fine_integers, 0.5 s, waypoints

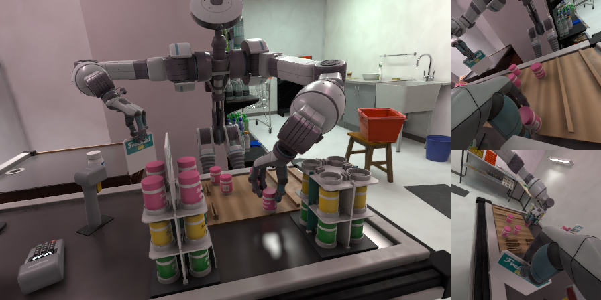R 402 -402 224, 5 7 -100, 64 76 8, 0, tips 21 48 153, 30 67 155, 6 67 154. L 733 17 71, -1 0 -100, 87 49 0, 39, tips 21 -28 153, 30 -87 155, 6 -87 154. Camera 1427 -241 469, -93 17 -31, 20 98 -7
40208,-40192,22358,10694,29268,1279,0,2097,4783,15288,2963,6714,15463,558,6729,15428,73331,1740,7079,-15818,-27051,3,3942,2133,-2750,15320,3012,-8738,15497,551,-8726,15441

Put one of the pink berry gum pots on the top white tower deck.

40220,-40186,22391,10694,29267,1277,0,2196,6323,14766,2896,5789,15031,569,6225,15224,73395,1828,10484,-14741,-27642,9,2224,2233,-3550,15220,3012,-8238,15397,551,-8526,15441
